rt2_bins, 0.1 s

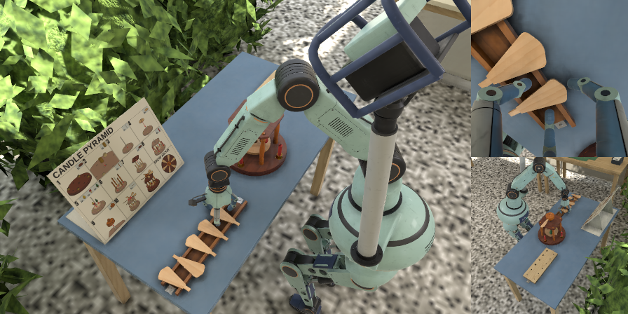R 361 269 23, 0 0 -100, 48 -88 0, 66, tips 0 -41 147, 35 20 146, -36 21 146. Base. Camera -83 868 1186, 35 -55 -76, -84 -54 1

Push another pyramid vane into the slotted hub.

0 128 128 128 128 128 128 152 128 130 128 126 127 128 130 127 128 128 128 128
